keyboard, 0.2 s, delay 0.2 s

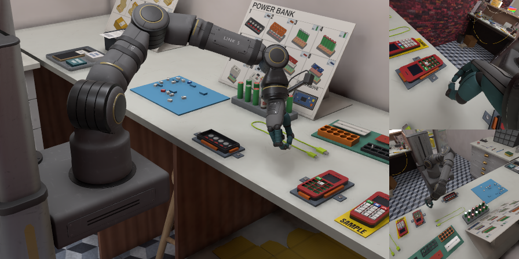R 223 576 1092, 40 91 -13, -52 11 -84, 0, tips 15 30 91, 15 47 92, 6 36 58. Base. Camera 640, 0 44 90, 100 0 0

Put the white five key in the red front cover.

> d14 f9 s27 e6
